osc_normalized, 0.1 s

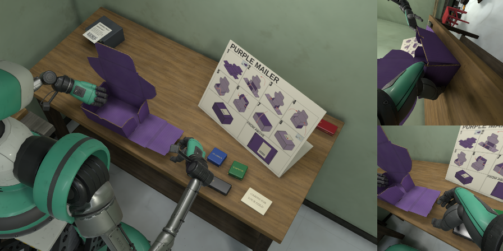R 363 -287 889, 3 63 -77, 100 -5 -1, 41, tips 15 17 125, 21 73 126, 4 73 125, -12 73 122, -28 75 109. L 480 102 823, 56 -18 -81, 18 98 -10, 4, tips 14 -39 123, 21 -57 124, 4 -57 124, -13 -57 121, -27 -56 109. Base. Camera -241 -602 2103, 50 22 -84, 41 -91 0

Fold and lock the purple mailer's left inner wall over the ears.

[-0.005, -0.005, -0.013, 0.054, -0.001, -0.012, 0.32, 0.000, 0.008, 0.000, 0.000, -0.009, 0.000, 0.000, -0.009, 0.000, 0.000, -0.009, 0.000, 0.000, -0.009, 0.000, 0.000, 0.000, 0.000, 0.000, 0.000, 0.000, 1.00, 0.000, 0.000, 0.000, 0.000, 0.000, 0.000, 0.000, 0.000, 0.000, 0.000, 0.000, 0.000, 0.000, 0.000, 0.000, 0.000, 0.000, 0.000]
